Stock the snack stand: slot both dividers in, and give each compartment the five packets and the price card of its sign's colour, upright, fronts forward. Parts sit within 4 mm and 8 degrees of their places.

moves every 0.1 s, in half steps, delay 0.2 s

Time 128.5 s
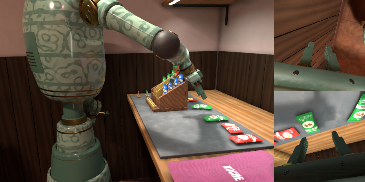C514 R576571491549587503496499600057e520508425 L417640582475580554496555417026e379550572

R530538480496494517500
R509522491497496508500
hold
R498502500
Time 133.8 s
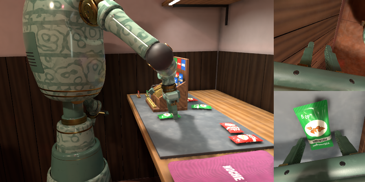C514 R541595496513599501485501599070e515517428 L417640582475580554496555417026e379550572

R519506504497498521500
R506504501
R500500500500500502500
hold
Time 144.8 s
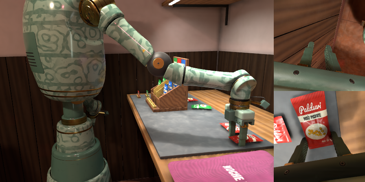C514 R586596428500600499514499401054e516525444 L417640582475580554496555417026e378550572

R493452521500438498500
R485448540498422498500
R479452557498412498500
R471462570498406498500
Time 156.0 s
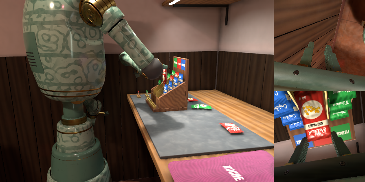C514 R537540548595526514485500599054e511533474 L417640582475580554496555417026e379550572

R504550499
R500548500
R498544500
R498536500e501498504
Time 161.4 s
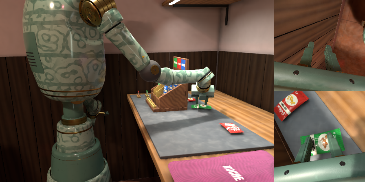C514 R583590533514579560597500477036e509535472 L417640582475580554496555417026e379550572

hold
hold
hold
hold
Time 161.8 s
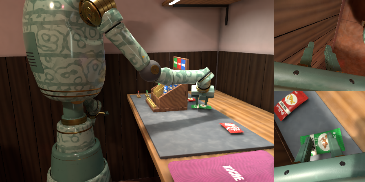C514 R583590533514579560597500477035e509535472 L417640582475580554496555417026e379550572

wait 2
R501500492
R502502482
R504502469
R505504459
R506504453
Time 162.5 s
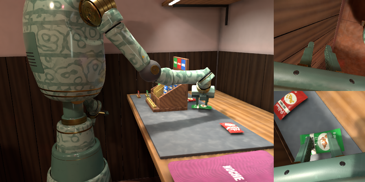C514 R584590531514579560597500477036e509535471 L417640582475580554496555417026e379550572

R506504451
R508504451
R508504451
R506504451
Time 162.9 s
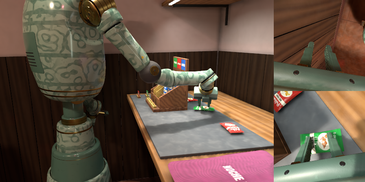C514 R585590524514578560597500477036e509535467 L417640582475580554496555417026e379550572

R506504451
R506504451498500500500
R506504451
R508504451
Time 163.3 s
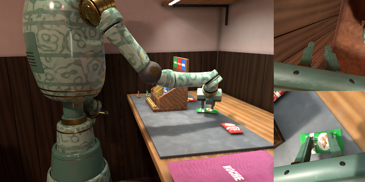C514 R586590514515578561597500477036e509535461 L417640582475580554496555417026e379550572

R508504451
R506504451
R506504453
R505504459
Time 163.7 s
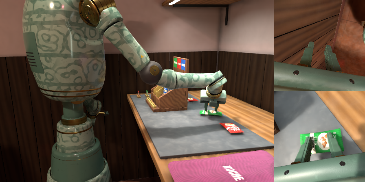C514 R588590504515578560597500477036e510534457 L417640582475580554496555417026e379550572

R504504467
R502504482
hold
hold
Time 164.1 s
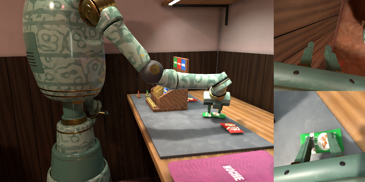C514 R589590497515578560597500477036e510534453 L417640582475580554496555417026e379550572

R500488498
R499472496498502500500
R500450498497514504500
R498440500495528509500
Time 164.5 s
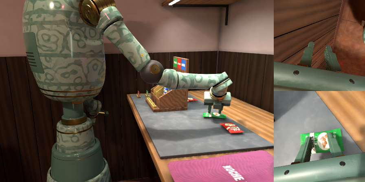C514 R589590496514579560597500477036e510533452 L417640582475580554496555417026e379550572

R496446503496548515500
R494464503496566519500
R487486506497580521500e461528507
R479502507496586519500e455534526
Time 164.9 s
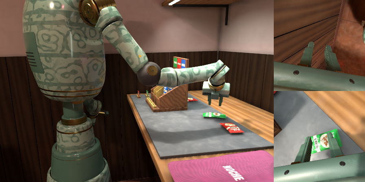C514 R589579496521581554591504458036e507535448 L417640582475580555496555417026e379550572

R475514507494586517500e455534542
R471518506492586517500e459532558
R468516504488588516500
R470510502485584512500
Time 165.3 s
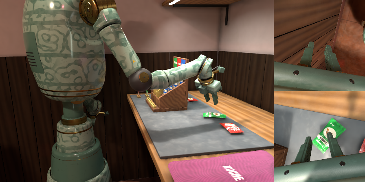C514 R585578497537587534551511415036e498541452 L417640582475580554496555417026e379550572

R474504501485578506500
R482502500486566502500
R488504500490548499500
R494504501494530497500
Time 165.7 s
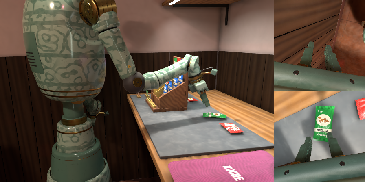C514 R579581497540591502494505400036e492546467 L417640582475580554496555417026e378550572

R498502500498514498500
hold
hold
R500500500500500500500
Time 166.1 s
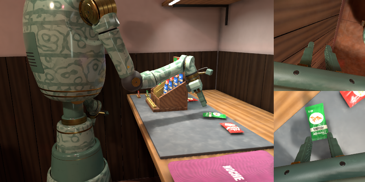C514 R577581497540591488470500405036e490545475 L417640582475580554496555417026e378550572

R500502500500500500539
R500512500
R498526500
R498546500498498500500
R498556502
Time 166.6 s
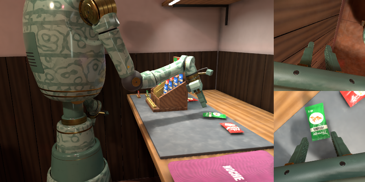C514 R577582498540591488469501405068e490545475 L417640582475580554496555417026e378550572

R498550502500498500500
R500536502
R500518500
hold
